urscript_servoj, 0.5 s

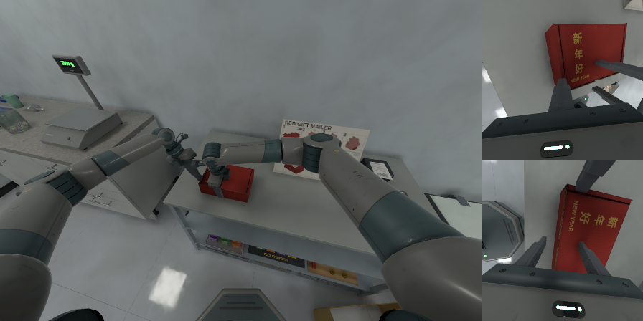R joints 76 3 -98 88 65 -83 11, 589 87 82, 18 -4 -98, 96 -23 18, 83. L joints 62 41 -71 82 93 -77 21, 638 210 90, -10 -42 -90, -21 -88 43, 0. Torso joints 790. Base. Head 0 45. Camera 136 2 718, 70 0 -71, 0 -100 0
servoj([1.3238, 0.0581, -1.7018, 1.5279, 1.1417, -1.4533, 0.1932]) # right
rq_move(90) # right
servoj([1.0791, 0.7210, -1.2316, 1.4373, 1.6218, -1.3441, 0.3711]) # left
rq_move(255) # left
set_torso([0.790])
set_base([0.000, 0.000, 0.0000])
set_head([0.0016, 0.7862])

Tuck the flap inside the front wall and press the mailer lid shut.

servoj([1.4300, 0.1918, -1.6755, 1.7238, 1.1797, -1.5130, 0.2307]) # right
rq_move(126) # right
servoj([1.1344, 0.7273, -1.2247, 1.4484, 1.6329, -1.4116, 0.3057]) # left
set_base([0.000, 0.000, -0.0003])
set_head([0.0040, 0.7861])
